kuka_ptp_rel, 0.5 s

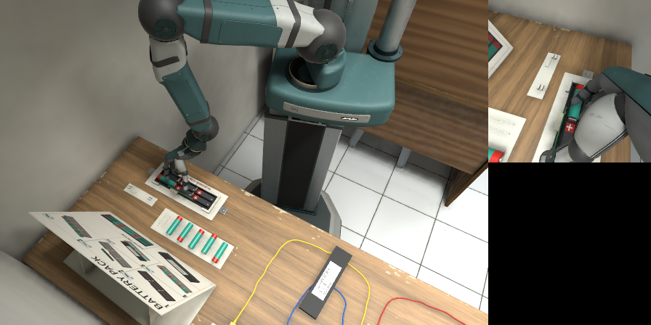R joints 67 67 126 -44 61, 252 -358 865, 55 5 -83, -39 -87 -31, 52, tips 15 2 124, 12 95 125, 7 44 74. Torso joints 838. Base. Camera 756 -7 1832, -54 -14 -83, -22 98 -2

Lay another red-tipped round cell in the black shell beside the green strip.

PTP_REL {A1 -5.70, A2 -5.26, A3 -13.62, A4 46.23, A5 27.68}
GRIP(51.2)
SET_index({index_x 1.5, index_y -0.7, index_z 0.6})
